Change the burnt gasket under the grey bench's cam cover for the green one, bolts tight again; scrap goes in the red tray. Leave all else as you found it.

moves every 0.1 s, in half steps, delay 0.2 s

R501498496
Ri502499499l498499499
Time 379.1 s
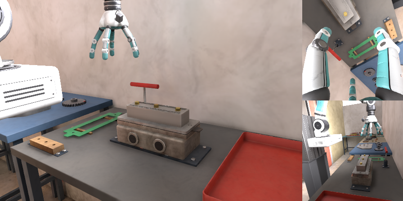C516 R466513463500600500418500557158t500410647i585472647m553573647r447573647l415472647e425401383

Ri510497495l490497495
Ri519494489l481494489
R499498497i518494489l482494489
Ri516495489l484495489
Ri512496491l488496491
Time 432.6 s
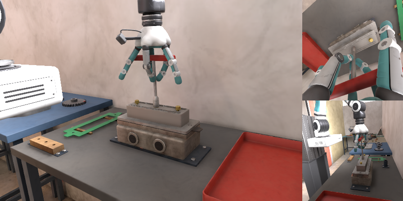C516 R500530422500600500545500589010t500490646i599468641m509513648r492511647l411470645e436401376

R497512490499462502500t500489500i507498494m505507498r496506498l484495490
R503504492500448500500t500487501i509497493m507510498r495509498l483495490
R506498494500442500500t500488501i507498495m509513499r493512499l483495488
R506498496500436500500t500491500i511497490m511510499r495509500l482497484
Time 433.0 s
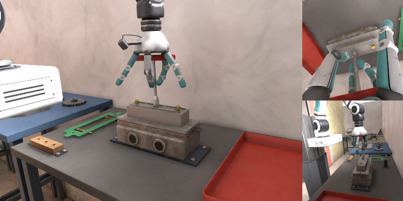C516 R499533420500600500523500597025t500481646i601467639m512518646r487516646l402467640e437402377

R507498498499432497500t500495500i507498493m509506500r498504501l484498486
R507498498499438497500i506498495m506503500r500500501l488498488
R505498498500456500500m503501500l492499492
R503496499500478500500m500499501l497499496
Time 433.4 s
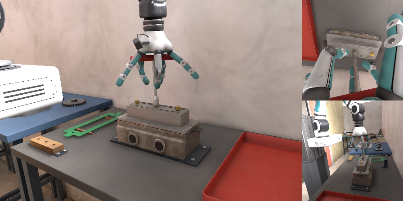C516 R501533420500600500477500597050t500471647i610464631m522530645r481526646l384463625e438402377

R498478506501508498500m498498501
R496454511501532498500m497497501l500499500
R497428514500530500500m496496501l502500502
R498412512500516500500m496496501l504501504
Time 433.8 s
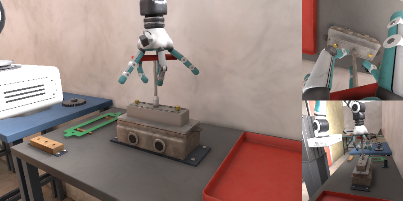C516 R501530421500600500470500595049t500470647i613463629m523529646r482525646l383463625e437402376

R499410508
R499420504m498498500
R500452500l502500502
R501484498l501500501
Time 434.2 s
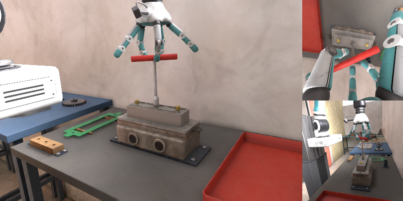C516 R501511423501600500481500598045t500470647i613463629m519525647r482525646l386463628e429399372

hold
hold
R499500497
hold
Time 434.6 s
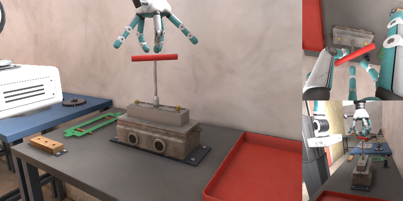C516 R501507424500600500481500598045t500470647i613463629m518525647r482525646l387463629e427399370

R500498481t500504500m497497500r502498500
R506498451t500507500m495494500r504495500
R508506435t500510500m494492500r505492500
R508522441t500511500m493490500r506491500
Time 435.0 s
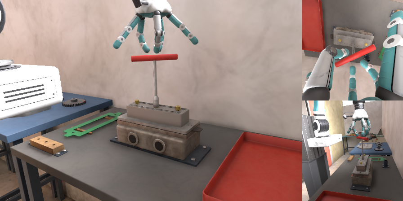C516 R501507421500600500481500598042t500472647i613463629m517524647r483524646l387463629e427398369

R515526469t500506500m496495500r507490500
R527518503t500506500m496495499r503496500
R533510528500506500500m497496500r503496500
R530504542500516500500t500507497i499500501m496494497r503496497l501500501
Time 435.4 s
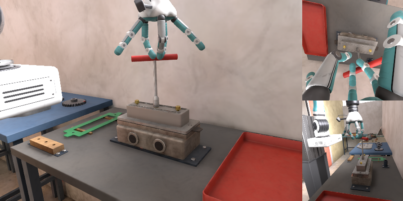C516 R504512411500600500481500598020t500483647i613463629m511515647r489514647l387463629e426398367

R520500551500524500500t500501500i500500499m499499500r501499500l500500501
R509498560500526500500m500499500r501499500
R487498563500526500500t500498501m501501501
R456498559501524498500i504499497
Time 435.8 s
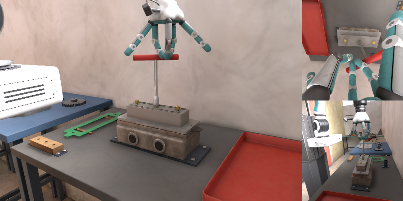C516 R509513422500600500494500600010t500488646i612464630m508510646r492511646l387463629e434400373

R435498535501524498500i504499496l499500499
R423496497502524501500
R433498460502526501500i501500499
R460498433502526501500l498499498
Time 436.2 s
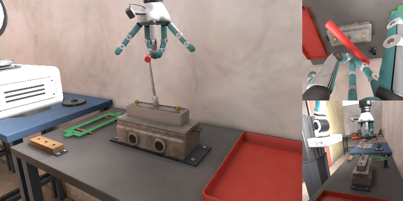C516 R497512431500600500515500599011t500487646i613463629m508511646r492511646l389464631e429399373

R498498425501524503500
R536498432499524502500
R562500456497524501500l499500499
R577500493500526500500
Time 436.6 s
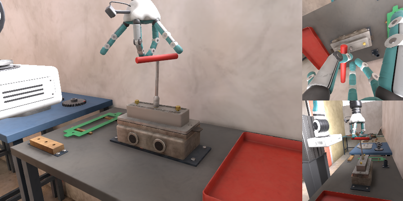C516 R494512418500600501532499595011t500487646i613464629m508511646r492511646l388463630e423398367

R568500530500526500500r497500501
R545500560498524499500
R509498573498524499500r498501501l498499498
R468498569501524498500r499500500
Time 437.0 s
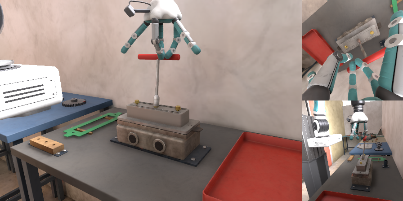C516 R508512420499600500550500587010t500486646i613464629m509509646r492511646l389464631e432400371

R439498542501524498500m500502501
R423496507503526499500l500500499
R430498469502526501500r501500500
R449500438501524503500t500498501
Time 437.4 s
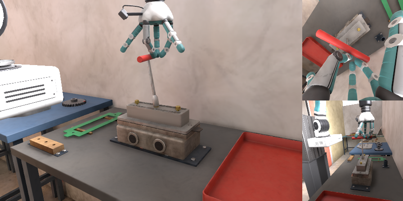C516 R501512432500600500565500576011t500487646i613464629m508511647r491511646l387463629e433400375

R488498426500524500500
R527498427500526500500l500500501
R556500449499526502500
R576500482499524502500r497499500l500500501
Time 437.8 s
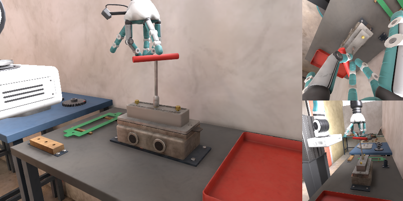C516 R493512419501600500579499562012t500486646i613464629m508512647r493511646l388464629e423398367

R573500521500524500500
R553500554498524499500m500499500
R516500571498524499500l499500499
R477498572501526498500m501501500
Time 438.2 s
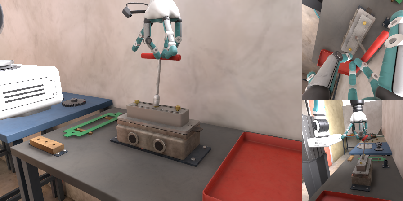C516 R508512419500600501589500545011t500486647i613464629m508510646r492511646l388464630e431399371

R447496549501526498500
R426496517500524500500l498499498
R426498481502524501500
R442498446502524501500
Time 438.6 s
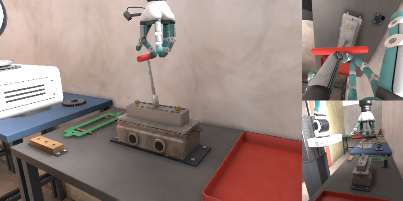C516 R502512432500600499596500527012t500486646i613464629m508511646r492511646l389464631e433401376

R477498426502526501500
R518498424500526500500
R549500443499524502500
R571502472499524502500m499500500r497500501
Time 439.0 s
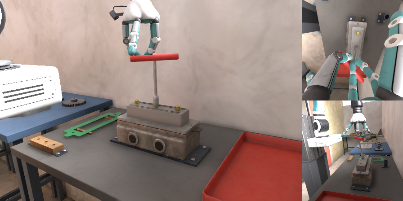C516 R493511420501600501600499508012t500486647i613464629m509511646r495512646l387463629e423398367

R575500511500524500500
R560500548498526499500
R527500569498526499500m500502501
R487498574500524500500
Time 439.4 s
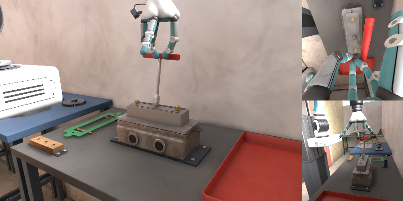C516 R508512420500600500599501486011t500486647i613464629m508510646r492511646l387463629e433400372

R453496556501524498500
R429496528501524498500
R425496491503524499500
R438498453502526501500
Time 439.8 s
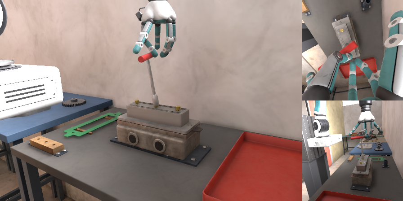C516 R503512431500600499595500470012t500486647i613464629m508511646r492511646l387463629e434401376

R466498433501526503500
R498498432500524500500
R518500443500524500500r497500501
R528500461499526502500
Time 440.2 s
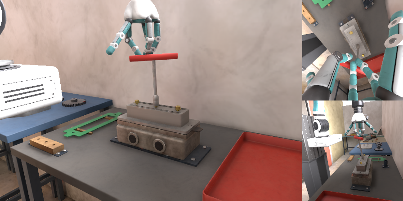C516 R492511422500600501588500452011t500486647i613464629m508511647r493511646l387463629e423398368

R529500476499526502500
R525500488500524500500
R515500493498518499500
R506500496498508499500m501502501
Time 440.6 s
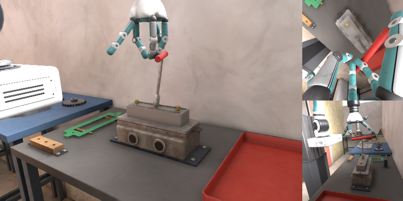C516 R497511414500600501577501436011t500486647i613464629m508510646r492511646l387463629e423398366

hold
hold
Rm501502501
R497498501t500498500m503504501r499502500
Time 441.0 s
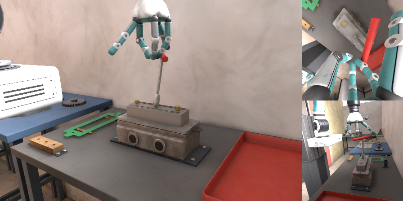C516 R499511414500600500573500432012t500486647i613464629m508511646r492511646l387463629e424398367

R483496505t500494500m505507501r497505500
R471492509t500491500m508511500r495507500
R473482510t500490500m507510500r494509500
R486474510502492501500t500489500m506508500r493510501
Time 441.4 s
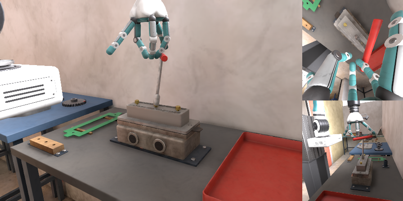C516 R497511415500600500573500432019t500482647i613464629m511515647r490514646l387463629e423398366

R514476515502466501500
R535486521500440500500t500496500r497504500
R549494523500422500500
R550502521500416500500
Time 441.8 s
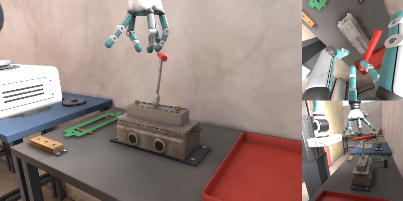C516 R496506418500600501584500446043t500470647i613464629m517524647r483523647l387463629e421398365

R540518518500430500500
R525530513500450500500
R502528505501474498500
R482518498
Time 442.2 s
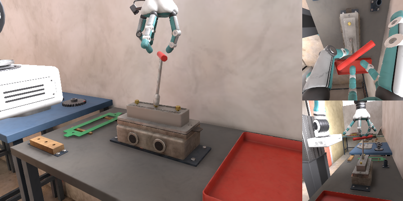C516 R506509423500600500600500498044t500470647i613464629m518525647r483524646l387463629e430399371

R472508495
R472504495500500500500
R475504498
R480510497
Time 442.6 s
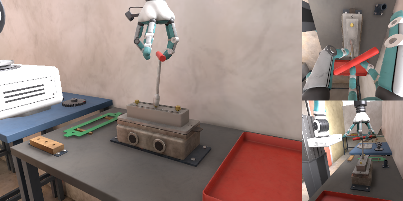C516 R502513423500600500600500506044t500470647i613464629m518525647r483524646l387463629e430399372

R491526497
R503540499
R511550499
R511550499
